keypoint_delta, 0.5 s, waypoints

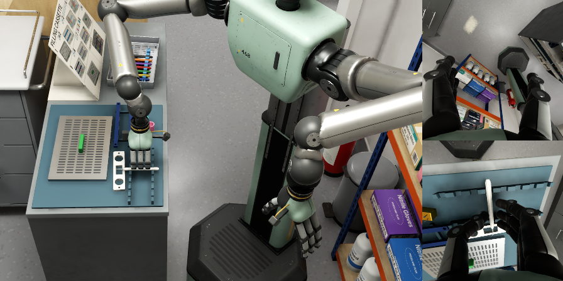R -143 1423 1220, 0 99 -12, 7 -12 -99, 12, tips 0 -16 145, 23 14 147, 0 14 147, -23 15 146. L 264 1137 779, 0 100 0, -68 0 74, 126, tips 0 76 145, 23 -74 147, 0 -74 147, -23 -74 147. Base. Camera 1487, 5 73 68, 100 -6 0

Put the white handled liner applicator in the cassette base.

R500528500500499496499500505t500500500i500500500m500500500r500499500 L500500500500500500500500500 B500500500
